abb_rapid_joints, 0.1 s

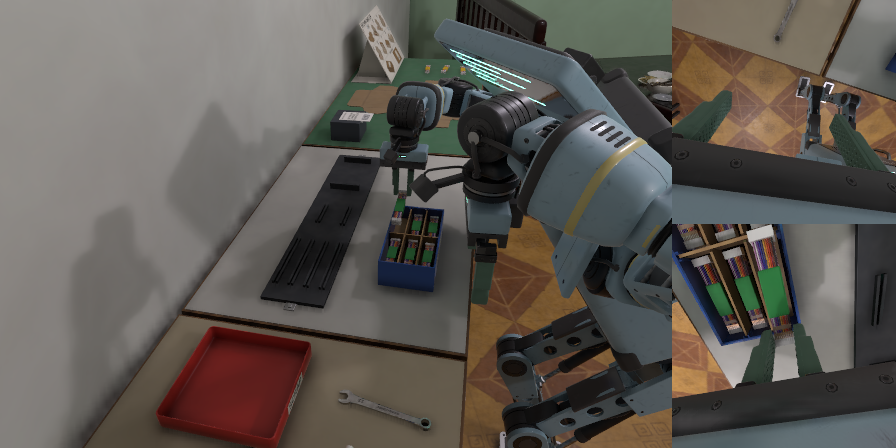R joints 124 45 -77 118 -83 102 -12, 448 -189 132, 0 0 -100, 100 -8 0, 22. L joints 44 121 26 120 136 -102 39, 314 358 330, 0 0 -100, 0 -100 0, 110. Torso joints 313. Base. Camera 392 938 781, 17 -82 -55, -98 -18 -4
T_ROB_R: MoveAbsJ [123.7,45.2,-77.1,117.9,-83.3,101.8,-11.8], vmax, fine, tool0;
T_ROB_R: g_MoveTo 22.2;
T_ROB_L: MoveAbsJ [43.9,121.5,25.9,119.6,136.5,-102.0,39.4], vmax, fine, tool0;
T_ROB_L: g_MoveTo 110.0;
Set_torso [312.7];
Set_base [0.0,0.0,0.0];

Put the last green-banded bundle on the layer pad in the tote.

T_ROB_R: MoveAbsJ [121.5,45.7,-78.1,118.9,-85.7,100.2,-12.3], vmax, fine, tool0;
T_ROB_R: g_MoveTo 20.2;
Set_base [0.0,0.2,0.0];
